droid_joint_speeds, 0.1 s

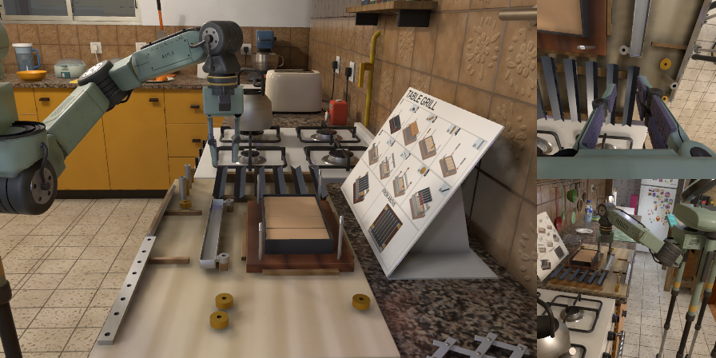R joints -69 110 64 107 -118 -106 -130, 632 69 122, 1 -1 -100, -99 12 -1, 32. Torso joints 580. Base. Camera 481 -860 401, 25 91 -34, 97 -26 1

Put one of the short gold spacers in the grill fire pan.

[-0.74, 0.04, 0.01, 0.12, -0.06, 0.05, 0.54, 0.73, 0.000, 0.000, 0.000, 0.00]
